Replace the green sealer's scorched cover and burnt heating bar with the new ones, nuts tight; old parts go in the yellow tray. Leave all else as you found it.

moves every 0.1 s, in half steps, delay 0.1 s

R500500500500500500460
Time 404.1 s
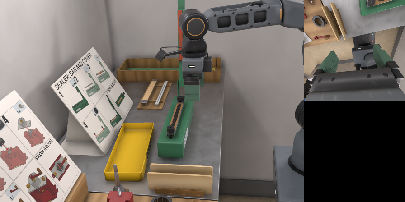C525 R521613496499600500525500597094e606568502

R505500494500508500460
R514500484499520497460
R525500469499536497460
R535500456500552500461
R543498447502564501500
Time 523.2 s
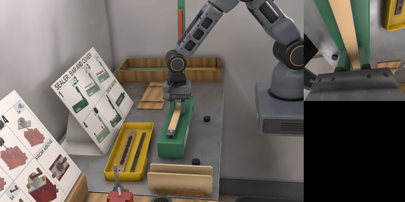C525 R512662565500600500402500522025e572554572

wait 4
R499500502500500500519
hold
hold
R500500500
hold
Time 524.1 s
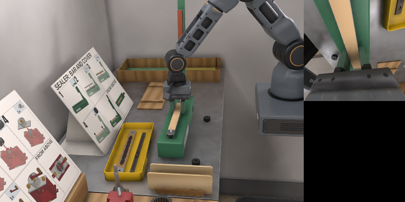C525 R512662565500600500402500521031e572554572

hold
hold
hold
R500490500
R500480500
R500476500
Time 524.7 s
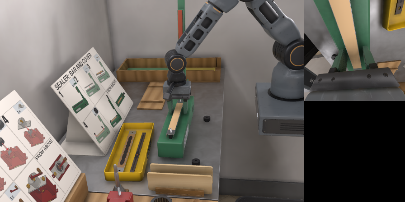C525 R512662565500600500402500522044e573553572

R500478500
R500478500
R504476502
R515476505500502500500
R530478511500510500500
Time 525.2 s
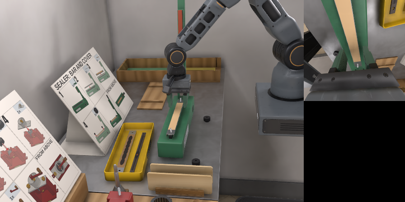C525 R512655565500600500402500522044e576551573

R549486518500538500500
R565492520501566498500
R575498523501584498500
R576506525502588501500
R570522525500582500500
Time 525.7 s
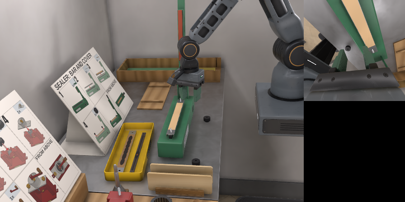C525 R526652569500600500420500560044e588544575

R557538519501568498500
R540554513501540498500
R525564507
R512556503
R504542502
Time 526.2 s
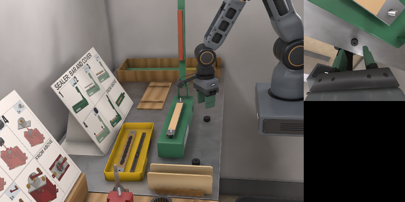C525 R540663574500600500458500591044e588544576

R500522500
hold
hold
hold
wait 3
R499520502500500500494
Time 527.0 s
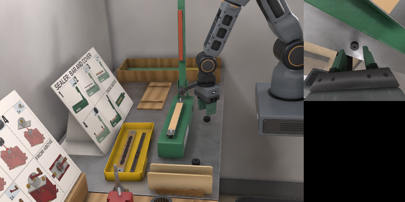C525 R540669574500600500458500591044e583546576

R497542501
R497548501
R500540500
R502524501
hold
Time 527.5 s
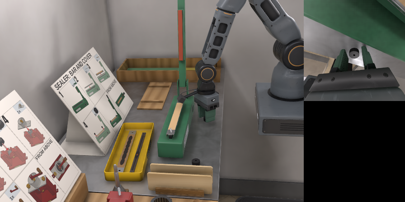C525 R540678574500600500458500591038e575551576

R500500500
R500500500500500500462
R500500500
hold
hold
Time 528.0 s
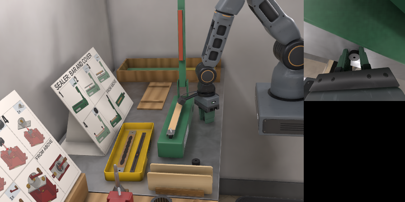C525 R540679574500600500458500591025e574552576

hold
hold
R500482500
R500460500
R500432500500502500500
R496412500500504500500
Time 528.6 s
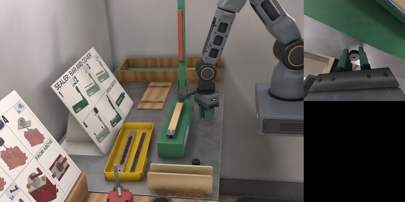C525 R540675574500600500458500591024e578550576

R481406503500506500500
R465414509500506500500
R441438513501506498500
R423464516501508498500
R420484517500508500500
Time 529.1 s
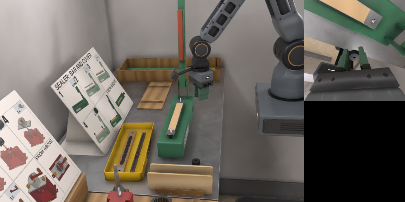C525 R533653576500600500462500593024e592543577

R429494517
R446496513499504502500
R463498510
R480500504500502500500
hold
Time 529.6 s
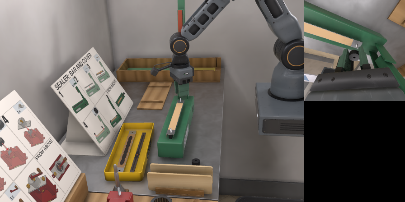C525 R517651579500600500467500594024e582547578

R500500500
hold
hold
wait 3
R501506503
R500512504
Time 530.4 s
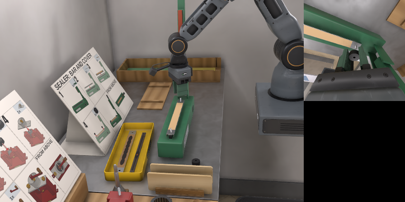C525 R516651580500600500467500594024e581548578

R499514506
R500512504
R501508503
hold
hold
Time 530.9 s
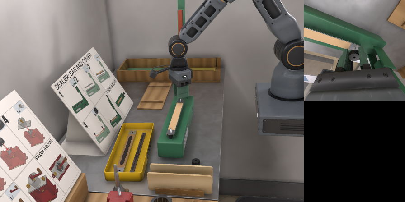C525 R516654581500600500467500594024e580548579

hold
R502502501
R500506500
R500508500
R500508500
R500508500
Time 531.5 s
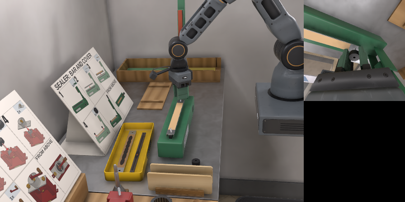C525 R516655581500600500467500594024e579549579

R500510500
R500510500
R500510500
hold
hold
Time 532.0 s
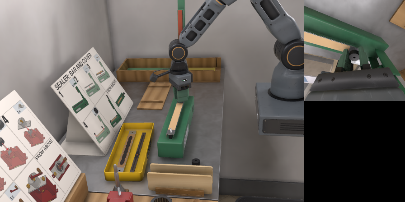C525 R516658581500600500467500594024e577550579

R502502501
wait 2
R502502501500546500500
R502502501500590500500
R500502500500610500500
R500502500501612498500
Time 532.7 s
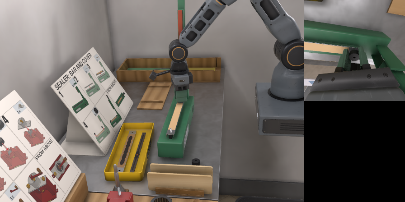C525 R516658581500600500508500600024e577550579

R500502500501612498500
R500502500500610500500
R500502500501612498500
R500502500501612498500
R500502500501610498500
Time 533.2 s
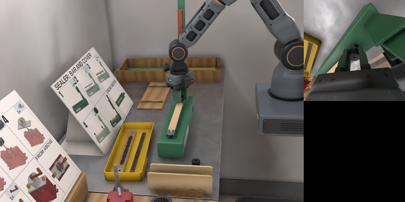C525 R516658581500600500585500553024e577550579

R500500500501610498500
R500500500501610498500
R500500500501612498500
R500500500501612498500
R500500500501610498500
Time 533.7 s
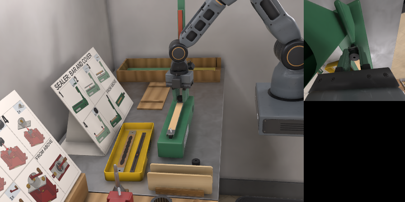C525 R516658581499600500589500455024e577550579

R499500502501610498500
R499500502501602498500
R499500502501564498500
R499500502501524498500
hold
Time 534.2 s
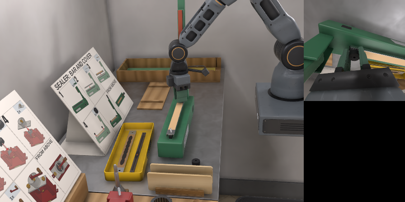C525 R516658581500600500522500403024e577550579

hold
R500500500500500500510
hold
hold
hold
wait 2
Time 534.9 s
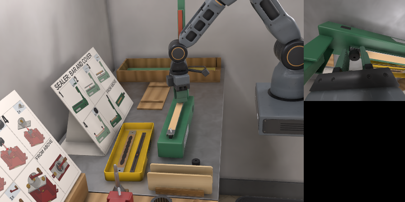C525 R516658581500600500520500402034e577550579

R500500500500492500500
R500500500500454500500
R500500500500414500500
R500500500500394500500
R500500500497390501500
